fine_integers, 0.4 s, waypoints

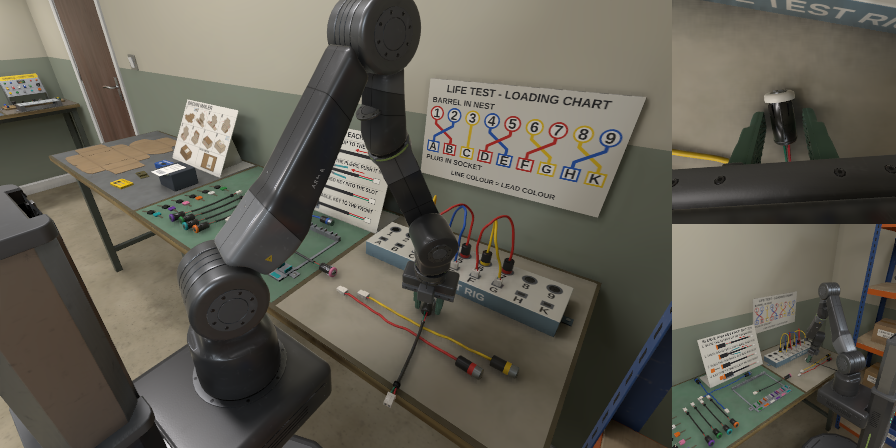R 458 -172 18, 25 6 -97, 24 -97 0, 36. Base. Camera -144 -414 605, 65 56 -51, 65 -76 -2
45795,-17165,1774,-30596,-3783,-4009,3598,0,0,0

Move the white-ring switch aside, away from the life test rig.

45819,-17137,1620,-30594,-3793,-4013,0,3,-1,1
